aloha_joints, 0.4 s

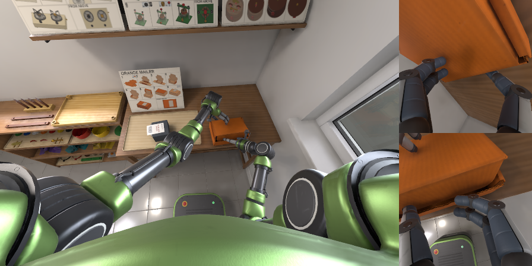R joints 23 -17 116 50 -79 59, 482 -273 894, 63 -7 -78, -12 -99 -1, 67, tips 0 -95 134, 12 -8 133, -12 -14 134. L joints -31 43 46 -7 -76 -92, 627 -177 905, -15 -55 -82, 58 63 -52, 68, tips 0 45 145, 12 -42 146, -12 -39 146. Torso joints 676. Base. Head -2 60. Camera 100 -4 1665, 50 -2 -87, -3 -100 0
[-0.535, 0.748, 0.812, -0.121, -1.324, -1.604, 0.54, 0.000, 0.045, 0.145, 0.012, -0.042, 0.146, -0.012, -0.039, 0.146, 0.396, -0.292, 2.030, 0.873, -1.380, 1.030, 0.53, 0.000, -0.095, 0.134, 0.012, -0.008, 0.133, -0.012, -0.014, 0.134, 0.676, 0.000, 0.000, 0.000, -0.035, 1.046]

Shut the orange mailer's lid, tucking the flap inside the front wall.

[-0.584, 0.730, 0.839, -0.262, -1.337, -1.513, 0.53, 0.000, 0.044, 0.145, 0.012, -0.040, 0.146, -0.012, -0.041, 0.146, 0.463, -0.308, 2.032, 0.896, -1.448, 0.954, 0.65, 0.000, -0.111, 0.120, 0.012, -0.008, 0.132, -0.012, -0.014, 0.134, 0.676, 0.000, 0.000, 0.000, -0.037, 1.044]
